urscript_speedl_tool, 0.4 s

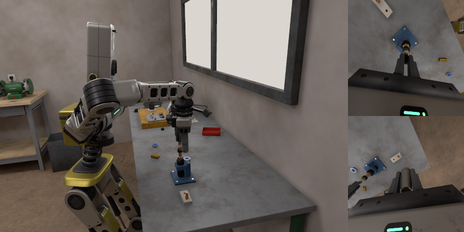R 24 374 810, 0 100 0, -11 0 -99, 24. L 5 450 1051, 0 100 0, -74 0 67, 10. Base. Camera 662, -1 30 95, 100 5 0

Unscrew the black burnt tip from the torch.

speedl(in_tool([0.000, 0.000, 0.000, 0.00, 0.00, 0.00]), a=5) # right
rq_move(255) # right
speedl(in_tool([0.000, 0.000, 0.000, -0.01, 0.00, -2.07]), a=5) # left
rq_move(255) # left
set_base([0.000, 0.000, 0.000])
